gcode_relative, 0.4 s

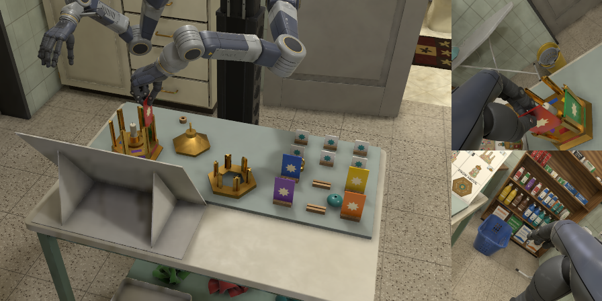R 421 -431 1004, 42 5 -90, 90 9 43, 96, tips 15 -12 123, 21 106 124, 4 106 125, -13 107 122, -28 104 102. L 578 -31 1045, 3 -8 -100, -13 99 -9, 0, tips 15 -42 124, 24 -53 126, 6 -54 124, -10 -43 56, -22 -42 51. Base. Camera 1598 582 1813, -73 -27 -63, -35 94 1

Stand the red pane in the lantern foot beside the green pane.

T2 G91 G1 X2.9 Y-0.2 Z-31.5 A-0.2 B1.1 C-0.1 S0.0
